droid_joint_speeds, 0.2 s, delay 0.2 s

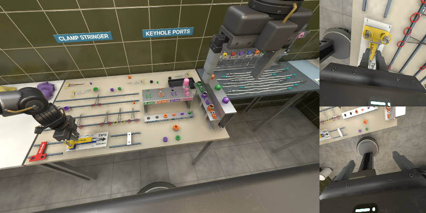R joints 144 35 -89 130 -84 55 -171, 327 -205 522, 0 0 -100, 0 -100 0, 110. L joints 91 51 -123 103 -59 -6 51, 465 390 79, 0 0 -100, 100 1 0, 19. Torso joints 831. Base. Camera 124 -11 700, 61 -9 -79, -14 -99 0

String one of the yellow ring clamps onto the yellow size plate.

[0.00, -0.01, 0.00, -0.01, 0.00, 0.00, 0.00, 0.00, -0.10, -0.02, 0.00, -0.09, 0.08, -0.03, -0.06, 0.85, 0.000, 0.000, 0.000, 0.00]
